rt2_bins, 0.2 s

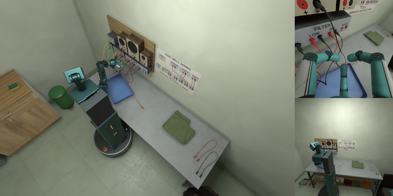R 145 -493 353, -64 -55 -54, -52 82 -22, 22, tips 0 -19 137, 16 9 136, -17 10 136. Base. Camera -827 156 1620, 36 -37 -86, -73 -68 0

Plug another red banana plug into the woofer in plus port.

0 96 149 130 150 171 137 218 128 128 128 128 128 128 128 128 128 128 128 128
